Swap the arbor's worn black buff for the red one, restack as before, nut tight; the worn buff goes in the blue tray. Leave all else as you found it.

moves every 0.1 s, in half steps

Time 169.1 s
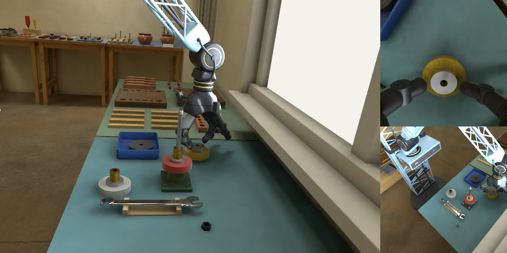C520 R516600478500600500569500572050t500462661i530625656m500535661r470620661e433458447

Rt500500504i500498502m500497499r500504497
Rt500499503i500500501m500500499r500504496
Rt500500501m500499500r500504496
Rt500501497m500501501
Rt500502496m500498500
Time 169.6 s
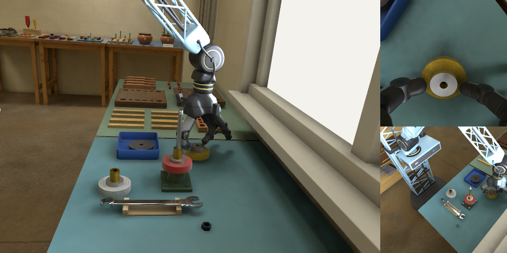C520 R516601479500600500569500572049t500462660i530624658m500534661r470624657e433458447

Rt500505497m500494499
Rt500508498m500491499
Rt500511499m500489499
Rm500495500
Rt500505500m500495500
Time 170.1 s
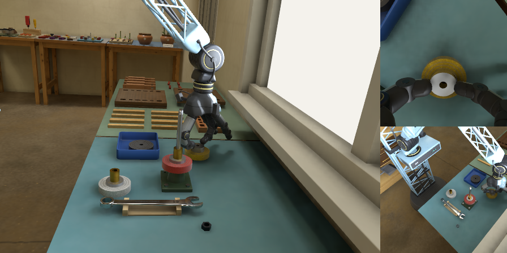C520 R516600479500600500569500572033t500471659i530623658m500526660r470624657e433458447

Rt500501499m500496499r500499501
Rt500504497i500498502m500491496r500495505
Rt500507495i500494505m500486493r500493506
Rt500508496i500490508r500493506
Rt500509496i500491507m500485494r500492506
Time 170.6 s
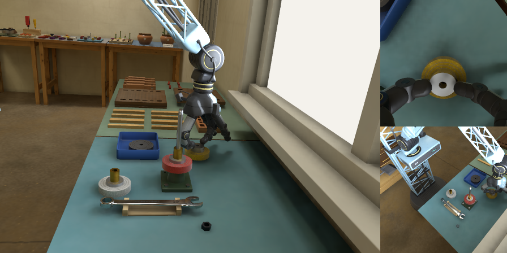C520 R516600479500600500569500572032t500470658i530616664m500526660r470618663e433458447

Ri500492506r500492506
Ri500492505r500492506
Ri500492505r500492505
R499500499i500493504r500492505
R500498500i500493504r500493504
